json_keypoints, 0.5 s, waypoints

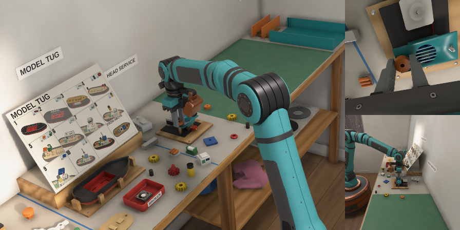R 832 15 65, 0 0 -100, 38 -93 0, 25. Camera -713 708 1051, 80 -35 -49, -46 -88 -12
{"arm": {"points": [832.0, 15.0, 184.7, 823.9, 35.8, 64.7, 840.9, -5.7, 64.7]}}

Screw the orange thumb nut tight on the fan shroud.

{"arm": {"points": [831.6, 15.6, 185.4, 812.2, 38.2, 65.4, 851.6, -6.8, 65.5]}}
